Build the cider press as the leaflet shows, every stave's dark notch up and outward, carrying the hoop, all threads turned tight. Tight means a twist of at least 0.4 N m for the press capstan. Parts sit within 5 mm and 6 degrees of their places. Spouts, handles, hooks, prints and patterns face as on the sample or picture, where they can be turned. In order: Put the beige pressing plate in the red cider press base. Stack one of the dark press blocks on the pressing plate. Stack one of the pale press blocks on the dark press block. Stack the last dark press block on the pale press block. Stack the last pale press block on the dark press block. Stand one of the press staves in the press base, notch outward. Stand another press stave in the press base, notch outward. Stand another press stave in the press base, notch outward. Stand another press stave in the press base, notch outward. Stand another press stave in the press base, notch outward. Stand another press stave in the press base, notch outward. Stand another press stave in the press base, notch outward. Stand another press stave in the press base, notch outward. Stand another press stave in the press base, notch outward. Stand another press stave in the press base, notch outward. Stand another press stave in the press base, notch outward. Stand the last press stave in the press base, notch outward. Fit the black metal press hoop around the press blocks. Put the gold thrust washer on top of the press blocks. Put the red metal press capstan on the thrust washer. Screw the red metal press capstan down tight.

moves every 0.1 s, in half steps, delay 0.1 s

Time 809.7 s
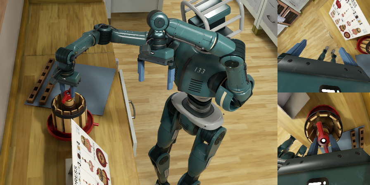C542 R439768540500600501407500536036e471727606 L528692478506594466423526559110e593670501

R501500497500600500500
R501500497500596500500
R501500497500584500500
R501500497500568500500
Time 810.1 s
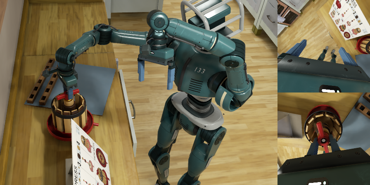C542 R439768540500600501446499584036e471727606 L528692478506594466423526559110e593670501

R501500497500544500500
R501500497501522502500
hold
R501500497500508500500
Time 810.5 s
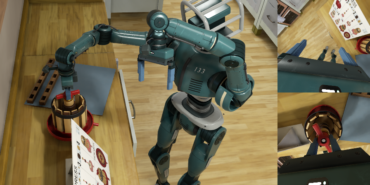C542 R439768540500600500479500598037e471727606 L528692478506594466423526559110e593670501

hold
hold
R501500497500506500518
hold
hold
